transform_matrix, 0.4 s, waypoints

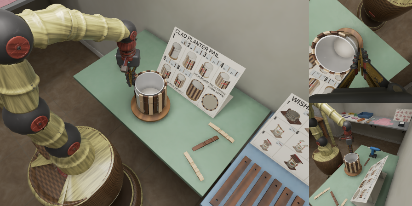R 420 55 204, -1 -1 -100, -63 77 0, 0. Base. Camera 23 -472 1001, 40 38 -83, 69 -72 0
matrix: -0.774 -0.634 -0.008 0.420 -0.634 0.774 -0.006 0.055 0.010 0.000 -1.000 0.204; gripper: 0.000
base: 0.000 0.000 0.000

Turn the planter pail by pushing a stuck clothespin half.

matrix: -0.875 -0.484 -0.006 0.433 -0.483 0.875 -0.004 0.064 0.007 0.000 -1.000 0.203
